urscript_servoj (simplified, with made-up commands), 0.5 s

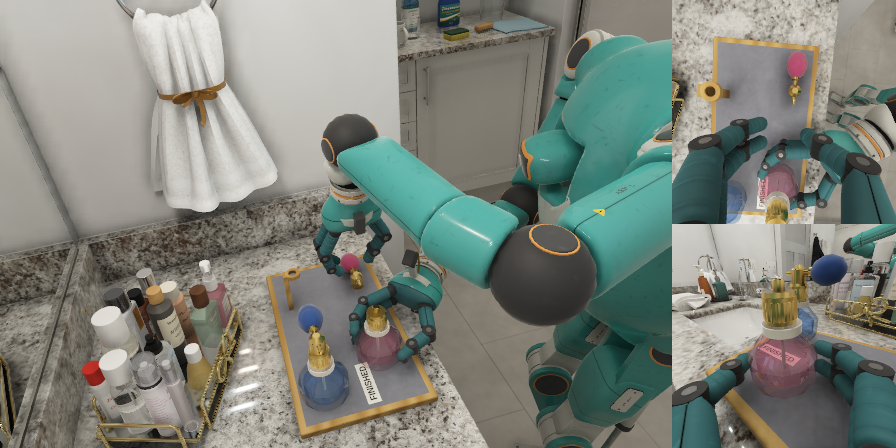R joints 38 -13 -42 84 -159 30 -101, 430 316 41, 45 88 -16, 89 -46 0, 66, tips 0 -43 145, 12 40 147, -12 40 147. L joints 83 71 -58 104 -82 85 -103, 479 214 119, 9 -20 -98, -91 -42 0, 35, tips 0 26 145, 12 -26 146, -12 -26 146. Torso joints 476. Base. Camera 352 873 633, 18 -81 -55, -98 -15 -10
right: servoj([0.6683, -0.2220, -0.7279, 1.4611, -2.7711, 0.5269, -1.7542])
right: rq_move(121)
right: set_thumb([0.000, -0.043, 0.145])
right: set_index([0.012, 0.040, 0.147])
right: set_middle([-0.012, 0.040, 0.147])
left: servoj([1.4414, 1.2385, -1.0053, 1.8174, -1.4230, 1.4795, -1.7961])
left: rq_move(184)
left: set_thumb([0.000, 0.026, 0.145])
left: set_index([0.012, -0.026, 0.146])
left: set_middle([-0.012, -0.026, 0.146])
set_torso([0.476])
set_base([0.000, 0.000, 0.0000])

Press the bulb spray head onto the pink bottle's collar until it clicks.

right: servoj([0.6677, -0.2211, -0.7286, 1.4623, -2.7699, 0.5257, -1.7545])
right: rq_move(151)
right: set_thumb([0.000, -0.026, 0.143])
right: set_index([0.012, 0.027, 0.145])
right: set_middle([-0.012, 0.028, 0.145])
left: servoj([1.3516, 1.1584, -1.0133, 1.8691, -1.5201, 1.3028, -1.7340])
left: rq_move(183)
set_base([0.000, 0.000, 0.0003])
